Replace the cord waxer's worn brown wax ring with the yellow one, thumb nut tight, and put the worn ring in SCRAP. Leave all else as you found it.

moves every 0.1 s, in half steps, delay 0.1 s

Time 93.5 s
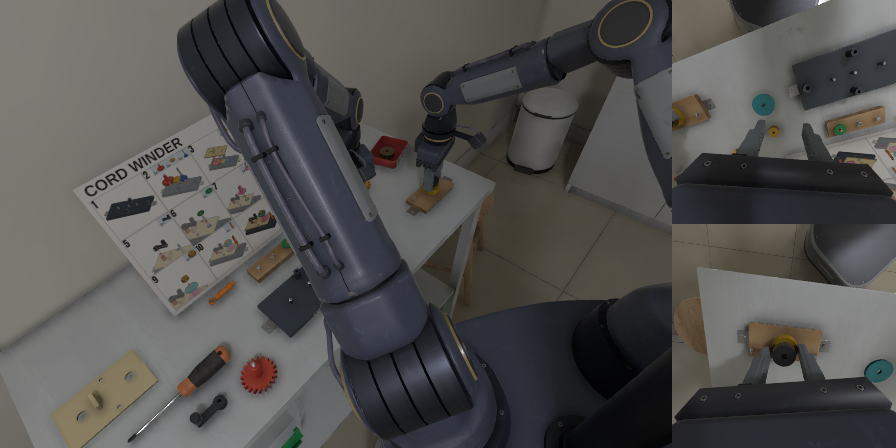C548 R544665429500600500467500406040e598566388 L493648396500600500408500460052e477540338

R501498498500382500500
R501498498500382500500
R501498498500384500500
R500500497500382500500
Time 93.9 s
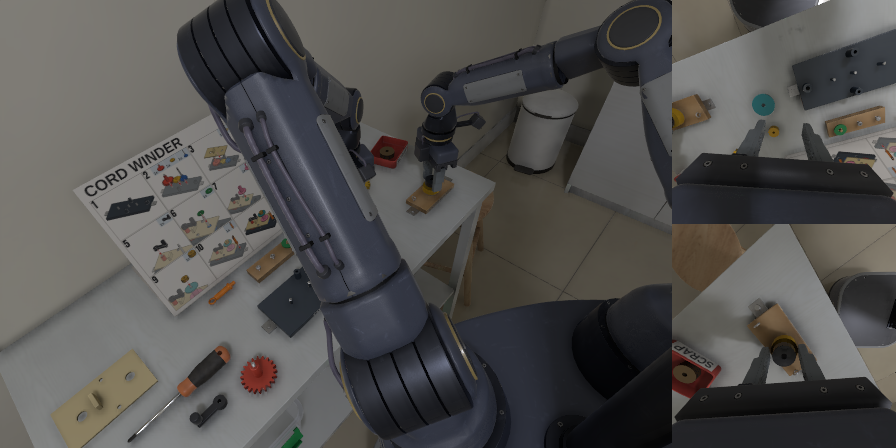C548 R544665429500600500547500412040e602570390 L493648396500600500408500460052e477539338

R500500497500382500500e518526510
R501498498500384500500
R501498498500382500500
R501498498500386500500
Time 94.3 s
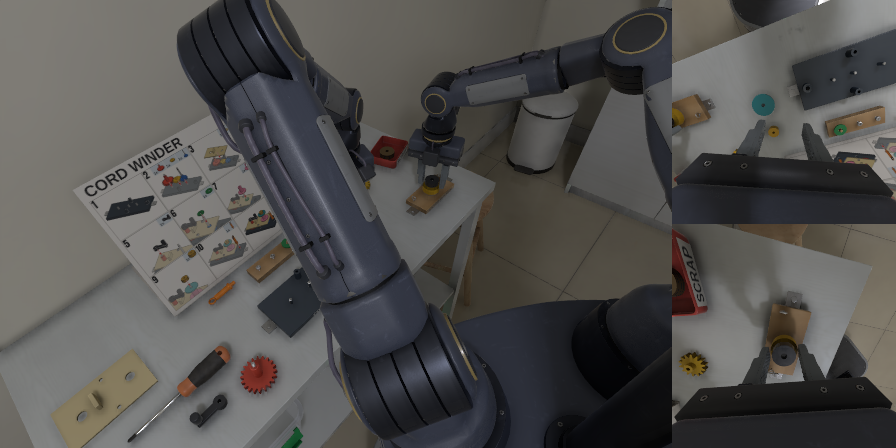C548 R544665429500600500597500475040e605574391 L493649396500600500408500460052e477540338

R500500497500382500500
R500498500500386500500e515526507
R501498498500400500500
R501498498499420502500
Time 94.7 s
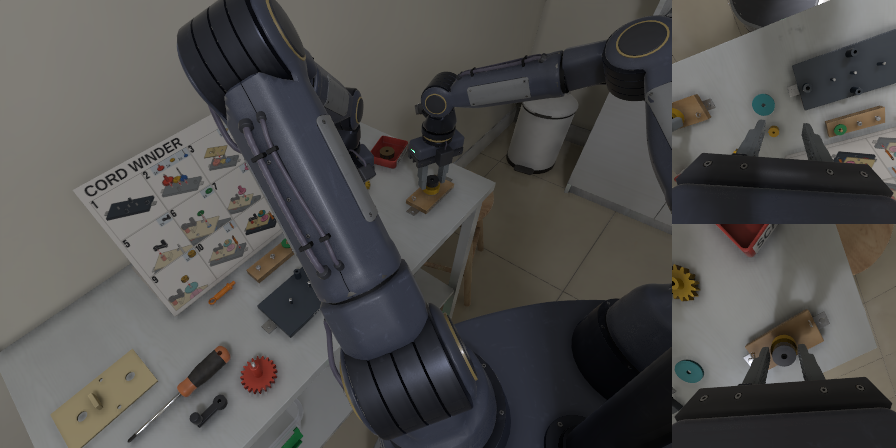C548 R544665429500600500585500553040e608578393 L493648396500600500408500460052e477540338

R500500497500448500500
R500498497500470500500
R500498497500488500500
hold
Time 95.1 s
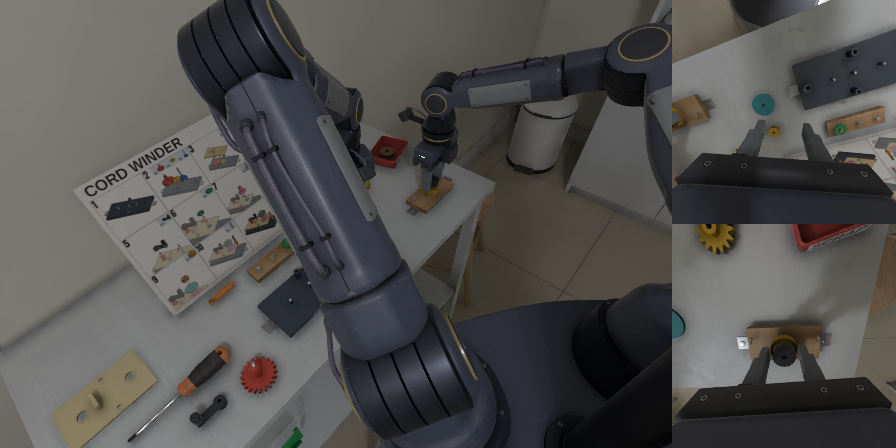C548 R544665428500600500563500578040e608579393 L493648396500600500408500460052e477540338

hold
R501500498500500500460
hold
R501498498
hold
